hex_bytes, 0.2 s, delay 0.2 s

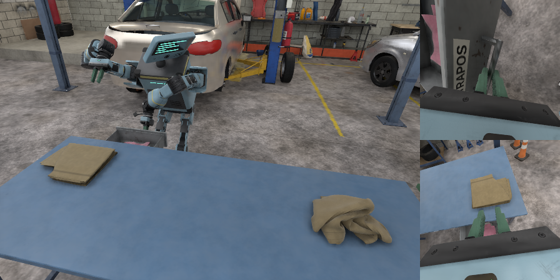R -601 433 1332, -15 68 -72, -98 0 20, 24. L -423 864 1498, -11 83 -55, 17 56 81, 12. Base. Camera 1588, 1 51 86, 100 -2 0

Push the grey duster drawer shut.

800800800800800800C8680873788B8197EE80DFFC800800800
